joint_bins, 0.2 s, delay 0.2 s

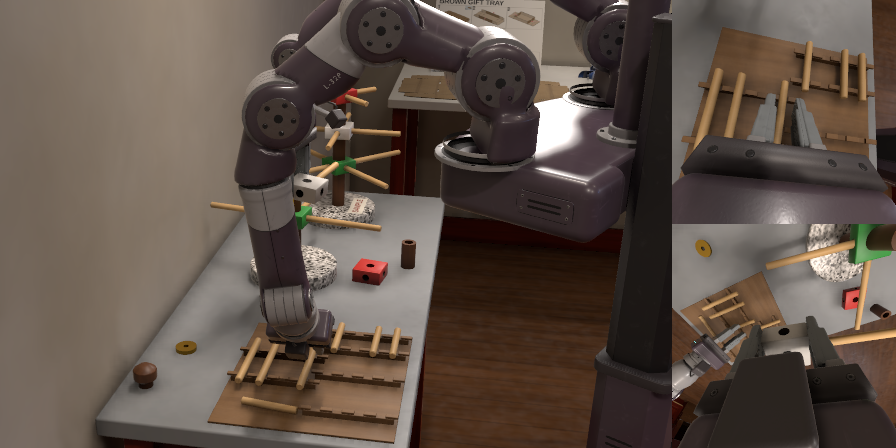R joints -34 49 27 55 0 48 16, 482 100 255, 0 0 -100, 31 -95 0, 57. L joints 42 67 52 70 86 44 -13, 332 229 50, 35 -62 -71, -87 -49 0, 24. Torso joints 868. Base. Camera -474 1156 763, 58 -72 -38, -77 -63 1

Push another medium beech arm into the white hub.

128 128 128 128 128 128 128 128 128 142 124 117 127 128 130 64 128 128 128 128
